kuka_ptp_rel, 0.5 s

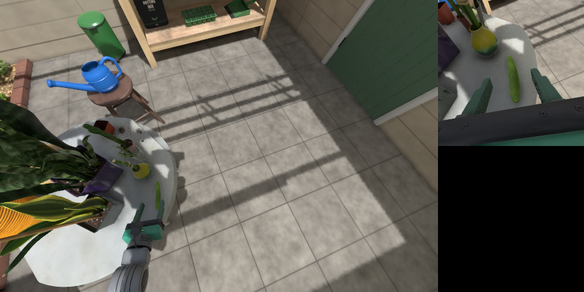R joints 24 -65 -46 133 -35 -25 173, 233 258 618, 80 16 -57, 20 -98 0, 66. Torso joints 15. Camera 256 3 1223, 36 2 -93, 5 -100 0

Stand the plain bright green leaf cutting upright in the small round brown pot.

PTP_REL {A1 2.22, A2 2.99, A3 4.01, A4 -6.20, A5 10.06, A6 3.34, A7 -7.20}
GRIP(50.2)
